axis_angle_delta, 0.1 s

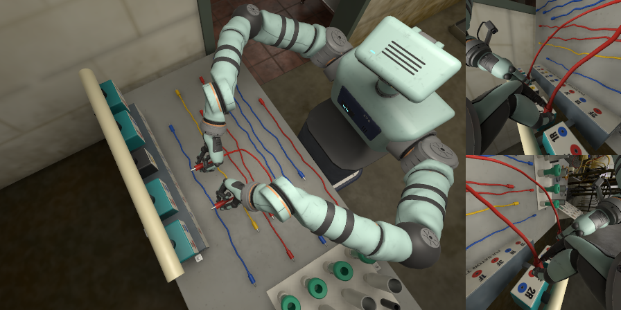R 679 -68 264, 68 -11 -73, 0 99 -15, 3, tips 13 29 104, 13 51 105, 6 38 52. L 680 52 263, 66 10 -74, 0 99 14, 2, tips 13 -29 104, 13 -50 105, 5 -38 52. Base. Camera 691 156 912, -15 -30 -94, -87 49 -2

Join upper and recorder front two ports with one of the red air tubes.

right position: 0.1 -0.1 -0.1; rotation: 0.78 0.62 -0.03 0.2; gripper: 0.0; thumb: 0.1 1.0 -0.3; index: 0.1 -0.9 -0.3; middle: 0.0 0.0 0.0
left position: 0.1 -0.1 -0.1; rotation: 0.92 0.38 0.11 0.2; gripper: 0.0; thumb: 0.4 -2.3 -1.0; index: 0.4 2.2 -1.0; middle: 0.0 0.0 0.0
base: 0.0 1.6 0.0
